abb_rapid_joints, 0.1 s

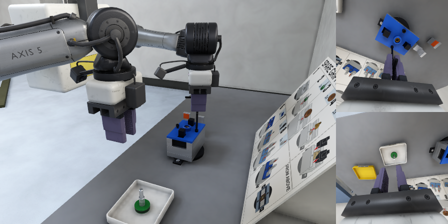R joints 92 67 -82 112 94 -99 44, 462 -367 184, 0 0 -100, -1 100 0, 22. L joints 84 -4 -76 71 80 -102 93, 535 -117 150, 0 0 -100, -34 94 0, 5. Torso joints 285. Base. Camera 701 -684 390, -38 83 -40, 91 41 -2
T_ROB_R: MoveAbsJ [91.9,67.5,-81.6,111.5,94.4,-99.5,43.8], vmax, fine, tool0;
T_ROB_R: g_MoveTo 22.4;
T_ROB_L: MoveAbsJ [84.4,-3.8,-76.1,70.7,79.9,-101.6,92.6], vmax, fine, tool0;
T_ROB_L: g_MoveTo 4.6;
Set_torso [284.6];
Set_base [0.0,0.0,0.0];

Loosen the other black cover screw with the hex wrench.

T_ROB_L: MoveAbsJ [84.9,-3.9,-76.9,70.4,80.5,-101.0,63.1], vmax, fine, tool0;
T_ROB_L: g_MoveTo 0.0;
